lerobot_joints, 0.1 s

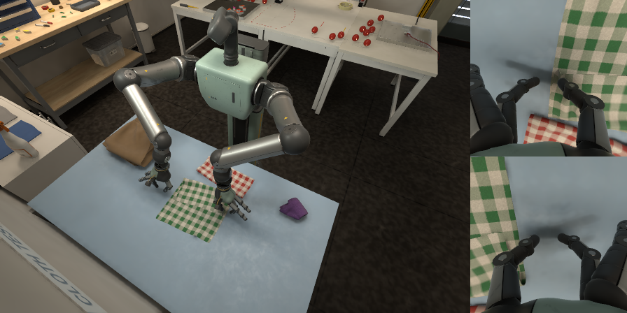R joints 110 12 -127 97 -62 1 -103, 583 -102 843, 24 -14 -96, 8 -98 16, 29, tips 0 -24 145, 23 102 129, 0 23 147, -23 103 129. L joints 112 35 -127 114 -68 -8 -98, 523 243 844, 21 18 -96, 14 -98 -15, 29, tips 0 24 145, 23 -102 129, 0 -22 146, -23 -103 129. Torso joints 670. Base. Camera 874 486 1824, -52 -30 -80, -49 87 0
{"right_j1.pos": 110.3, "right_j2.pos": 11.8, "right_j3.pos": -126.8, "right_j4.pos": 96.6, "right_j5.pos": -61.8, "right_j6.pos": 1.0, "right_j7.pos": -103.2, "right_grip.pos": 23, "right_thumb_x.pos": 0.0, "right_thumb_y.pos": -24.3, "right_thumb_z.pos": 145.1, "right_index_x.pos": 23.0, "right_index_y.pos": 102.1, "right_index_z.pos": 129.3, "right_middle_x.pos": 0.0, "right_middle_y.pos": 22.6, "right_middle_z.pos": 146.7, "right_ring_x.pos": -23.0, "right_ring_y.pos": 103.0, "right_ring_z.pos": 128.7, "left_j1.pos": 111.5, "left_j2.pos": 35.4, "left_j3.pos": -126.6, "left_j4.pos": 114.1, "left_j5.pos": -68.2, "left_j6.pos": -7.8, "left_j7.pos": -98.0, "left_grip.pos": 23, "left_thumb_x.pos": 0.0, "left_thumb_y.pos": 24.2, "left_thumb_z.pos": 145.1, "left_index_x.pos": 23.0, "left_index_y.pos": -102.4, "left_index_z.pos": 129.1, "left_middle_x.pos": 0.0, "left_middle_y.pos": -22.4, "left_middle_z.pos": 146.5, "left_ring_x.pos": -23.0, "left_ring_y.pos": -102.6, "left_ring_z.pos": 129.2, "t1.pos": 669.7, "forward.pos": 0.0, "left.pos": 0.0, "turn_left.pos": 0.0}

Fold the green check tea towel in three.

{"right_j1.pos": 111.3, "right_j2.pos": 13.1, "right_j3.pos": -126.3, "right_j4.pos": 96.8, "right_j5.pos": -61.7, "right_j6.pos": 2.1, "right_j7.pos": -104.4, "right_grip.pos": 23, "right_thumb_x.pos": 0.0, "right_thumb_y.pos": -24.5, "right_thumb_z.pos": 145.1, "right_index_x.pos": 23.0, "right_index_y.pos": 101.9, "right_index_z.pos": 129.5, "right_middle_x.pos": 0.0, "right_middle_y.pos": 23.3, "right_middle_z.pos": 146.9, "right_ring_x.pos": -23.0, "right_ring_y.pos": 102.9, "right_ring_z.pos": 128.7, "left_j1.pos": 112.7, "left_j2.pos": 36.4, "left_j3.pos": -126.0, "left_j4.pos": 113.9, "left_j5.pos": -68.6, "left_j6.pos": -6.4, "left_j7.pos": -99.2, "left_grip.pos": 24, "left_thumb_x.pos": 0.0, "left_thumb_y.pos": 24.1, "left_thumb_z.pos": 144.9, "left_index_x.pos": 23.0, "left_index_y.pos": -102.8, "left_index_z.pos": 128.7, "left_middle_x.pos": 0.0, "left_middle_y.pos": -22.6, "left_middle_z.pos": 146.8, "left_ring_x.pos": -23.0, "left_ring_y.pos": -102.0, "left_ring_z.pos": 129.7, "t1.pos": 669.5, "forward.pos": -0.1, "left.pos": 0.1, "turn_left.pos": 0.0}
